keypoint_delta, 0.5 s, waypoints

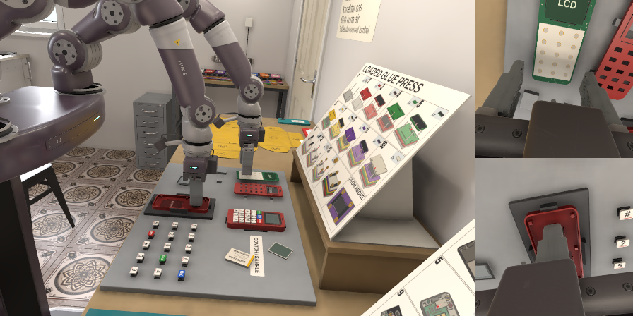R -72 397 666, 0 100 0, -2 0 -100, 0. L 51 380 854, 1 100 0, 4 0 -100, 70. Base. Camera 1274, 3 39 92, 100 -7 0

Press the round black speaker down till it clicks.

R516470474491500539512500461 L501500500 B500500500
